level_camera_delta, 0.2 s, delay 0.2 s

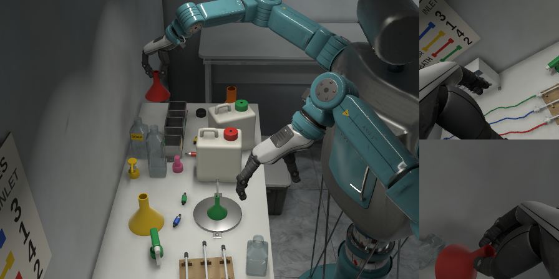R -176 696 1286, -6 100 2, -96 -6 28, 13, tips 15 32 124, 21 60 125, 4 60 125. L 111 615 679, 0 100 0, 95 0 31, 96, tips 15 12 123, 21 -106 124, 4 -106 125. Base. Camera 1790, -1 60 80, 100 1 0

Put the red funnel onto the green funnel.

R554501408500484499487t501508498i500495498m500497499 L500500500 B500500500
